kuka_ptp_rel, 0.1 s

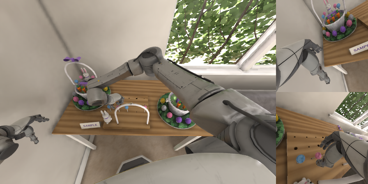R joints 86 15 -95 82 -113 98 -33, 545 14 133, 0 0 -100, 50 -86 0, 49, tips 13 18 134, 26 84 135, 7 83 136, -11 44 71. L joints -12 58 0 135 37 -72 35, 465 442 185, 0 0 -100, -100 0 0, 104, tips 9 10 133, 25 -112 135, 6 -113 135, -11 -113 131. Torso joints 785. Base. Head -17 49. Camera 129 -20 721, 63 -20 -75, -29 -96 0

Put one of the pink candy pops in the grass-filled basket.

R: GRIP(49.5)
